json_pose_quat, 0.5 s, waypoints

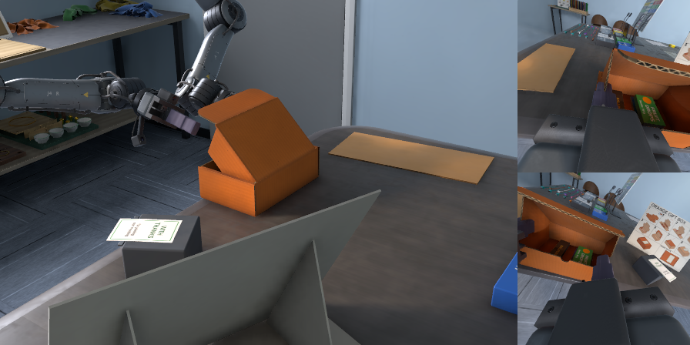R 475 -81 140, 98 -2 -18, 8 -84 54, 0. L 559 99 102, 98 2 -17, 2 -100 2, 2. Base. Camera 1396 -997 631, -57 70 -42, 78 62 -3
{"right": {"position": [0.475, -0.081, 0.140], "rotation": [0.189, 0.738, 0.214, 0.612], "gripper": 0.000}, "left": {"position": [0.559, 0.099, 0.102], "rotation": [0.001, 0.766, 0.013, 0.643], "gripper": 0.002}, "base": [0.000, 0.000, 0.000]}

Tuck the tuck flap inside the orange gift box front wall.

{"right": {"position": [0.473, -0.064, 0.168], "rotation": [0.294, 0.686, 0.343, 0.571]}, "left": {"position": [0.559, 0.099, 0.100], "rotation": [0.002, 0.771, 0.014, 0.636], "gripper": 0.001}}
